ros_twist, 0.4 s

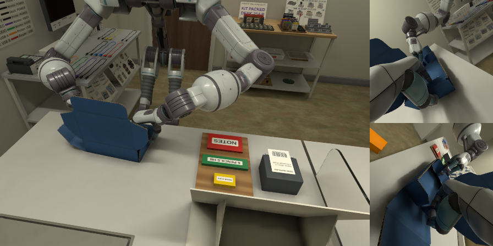R 699 -111 37, 44 -1 -90, 4 100 1, 0, tips 25 46 133, 28 64 135, 9 55 78. L 669 106 55, 0 -17 -99, 7 98 -17, 26, tips 21 -28 153, 22 -93 155, 8 -55 88. Base. Camera 1353 363 681, -79 -11 -61, -16 99 3

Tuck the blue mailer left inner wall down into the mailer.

right_twist: {linear: {x: 0.000, y: 0.000, z: 0.000}, angular: {x: 0.00, y: 0.00, z: 0.00}}
right_gripper: {position: 0.000}
right_thumb: {thumb_x: 0.000, thumb_y: 0.000, thumb_z: 0.000}
right_index: {index_x: 0.000, index_y: 0.000, index_z: 0.000}
right_middle: {middle_x: 0.000, middle_y: 0.000, middle_z: 0.000}
left_twist: {linear: {x: 0.001, y: 0.009, z: 0.000}, angular: {x: 0.14, y: -0.01, z: 0.00}}
left_gripper: {position: 0.021}
left_thumb: {thumb_x: 0.002, thumb_y: -0.004, thumb_z: 0.001}
left_index: {index_x: -0.003, index_y: -0.003, index_z: 0.000}
left_middle: {middle_x: 0.000, middle_y: 0.000, middle_z: 0.000}
cmd_vel: {linear: {x: 0.000, y: 0.000}, angular: {z: 0.000}}
